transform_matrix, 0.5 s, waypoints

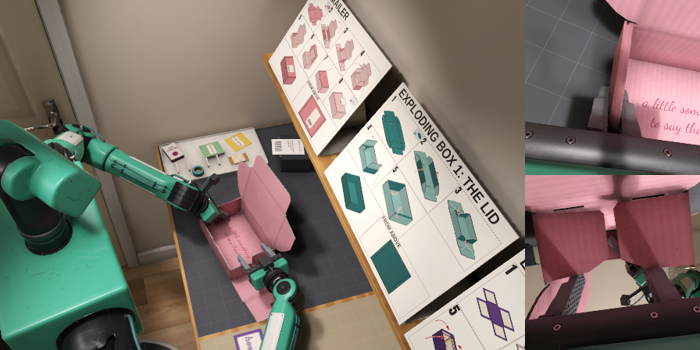R 508 81 77, -4 94 -33, -100 -6 -4, 70. L 504 285 33, 60 2 -80, 4 -100 0, 10. Base. Camera 141 -590 1335, 32 56 -76, 89 -46 4
right matrix: 0.058 -0.998 -0.039 0.508 -0.332 -0.056 0.942 0.081 -0.941 -0.041 -0.335 0.077; gripper: 0.070
left matrix: 0.798 0.040 0.601 0.504 0.031 -0.999 0.024 0.285 0.602 0.000 -0.799 0.033; gripper: 0.010
base: 0.000 0.000 0.000

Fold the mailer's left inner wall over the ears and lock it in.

right matrix: 0.056 -0.997 -0.045 0.507 -0.343 -0.061 0.937 0.065 -0.938 -0.037 -0.346 0.107; gripper: 0.049
left matrix: 0.800 0.048 0.599 0.504 0.036 -0.999 0.032 0.284 0.599 -0.004 -0.800 0.008; gripper: 0.014
